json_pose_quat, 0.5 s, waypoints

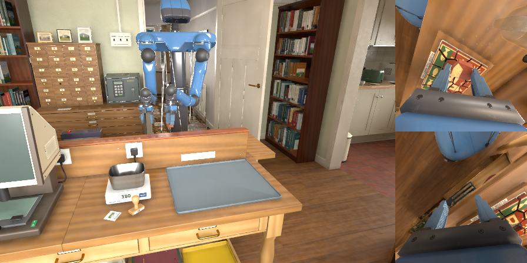R 328 -196 95, 4 0 -100, 24 97 1, 65. L 486 2 144, 12 -6 -99, 79 60 6, 49. Base. Camera 2057 244 642, -94 -3 -34, -3 100 0
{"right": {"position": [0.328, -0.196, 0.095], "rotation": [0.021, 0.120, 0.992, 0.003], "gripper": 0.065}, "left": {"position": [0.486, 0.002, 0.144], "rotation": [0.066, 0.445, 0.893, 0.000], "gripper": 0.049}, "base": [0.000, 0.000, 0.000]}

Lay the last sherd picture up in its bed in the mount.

{"right": {"position": [0.269, -0.245, 0.095], "rotation": [0.002, 0.164, 0.987, 0.001]}, "left": {"position": [0.557, -0.055, 0.097], "rotation": [0.000, 0.520, 0.854, 0.000], "gripper": 0.039}}
